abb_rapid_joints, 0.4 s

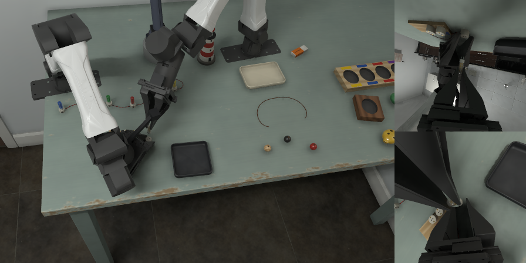R joints 12 34 102 64 57 64, 327 -115 15, -38 48 -79, 83 56 -6, 26. L joints 63 13 121 -14 112 13, 324 -107 81, 69 -56 -46, 62 79 -2, 9. Camera 873 -215 874, -52 23 -83, 30 95 7
T_ROB_R: MoveAbsJ [12.0,33.6,101.5,63.7,57.1,63.7], vmax, fine, tool0;
T_ROB_R: g_MoveTo 26.1;
T_ROB_L: MoveAbsJ [63.3,13.2,120.8,-14.4,111.7,13.3], vmax, fine, tool0;
T_ROB_L: g_MoveTo 8.7;

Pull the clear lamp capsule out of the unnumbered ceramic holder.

T_ROB_R: MoveAbsJ [11.9,33.0,100.3,64.3,57.1,63.7], vmax, fine, tool0;
T_ROB_L: MoveAbsJ [57.4,7.3,122.4,-7.6,107.7,12.5], vmax, fine, tool0;
T_ROB_L: g_MoveTo 4.5;
